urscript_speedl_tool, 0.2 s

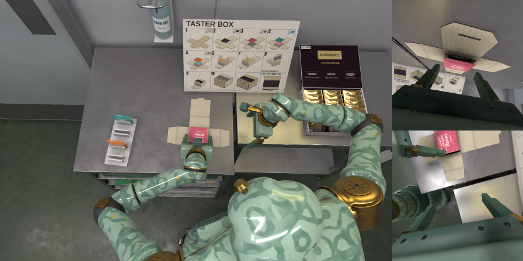R 196 973 371, -26 97 2, 6 0 100, 110. L 7 1039 363, 6 67 74, -100 1 7, 81. Base. Camera 1934, 0 93 36, 100 0 0

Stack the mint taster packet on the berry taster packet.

speedl(in_tool([0.000, 0.000, 0.000, 0.00, 0.00, 0.00]), a=5) # right
rq_move(0) # right
speedl(in_tool([-0.102, 0.089, -0.070, 0.00, 0.04, -0.62]), a=5) # left
rq_move(66) # left
set_base([0.000, 0.000, 0.00])
